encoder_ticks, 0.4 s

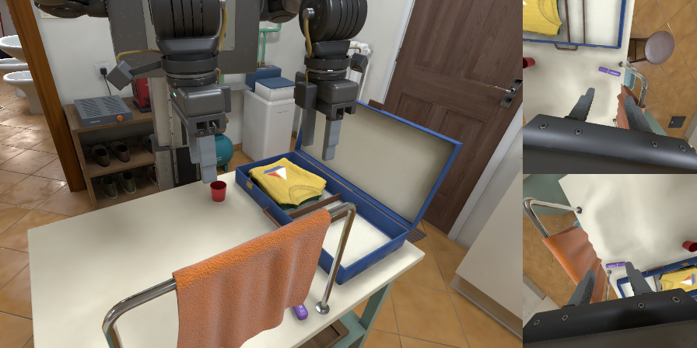R joints 114 13 -111 96 -69 18 83, 544 -93 388, 6 6 -100, -100 0 -6, 54. L joints 115 12 -114 99 -70 17 85, 534 118 381, 7 4 -100, 100 1 7, 54. Torso joints 896. Base. Camera 921 -190 624, -75 39 -54, 42 91 7
3340,2199,790,3143,1266,2253,2995,54,3361,2190,750,3177,1248,2246,3020,54,896,0,0,2048

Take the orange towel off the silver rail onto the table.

3345,2151,711,2928,1249,2343,2759,54,3353,2105,725,2972,1248,2330,2969,54,896,0,0,2048
